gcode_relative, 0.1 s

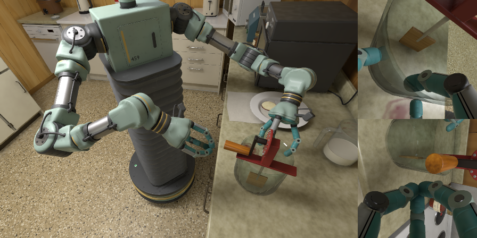R 566 -9 187, 47 65 -60, 77 2 63, 0, tips 0 -6 148, 8 5 148, -8 5 148. L 640 200 128, 32 -69 -65, -6 -70 72, 60, tips 0 -8 133, 45 -29 146, -45 -28 146. Camera 822 -230 637, -64 32 -70, 50 86 -6

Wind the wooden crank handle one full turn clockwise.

T1 G91 G1 X0.0 Y0.0 Z0.0 A0.0 B0.0 C0.0 S0.0
T2 G91 G1 X0.0 Y0.0 Z0.0 A0.0 B0.0 C0.0 S66.1
T2 M100 (thumb) 0.0 -2.1 1.6
